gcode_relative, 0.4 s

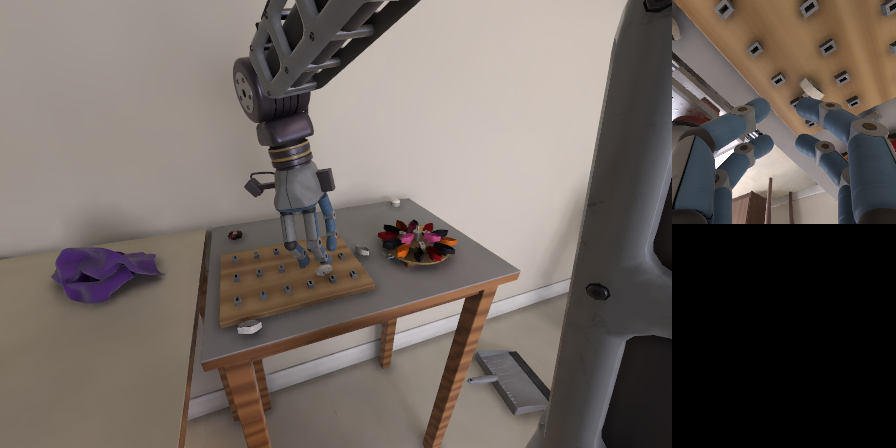R 702 63 89, -10 -18 -98, 85 -53 1, 21, tips 19 -19 147, 18 18 146, -18 18 146, -18 -18 147. Base. Head -19 28. Camera 327 160 344, 83 -29 -47, -33 -94 0

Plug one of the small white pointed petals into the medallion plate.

G91 G1 X-33.9 Y55.6 Z1.8 A3.8 B-2.4 C45.5 S21.4
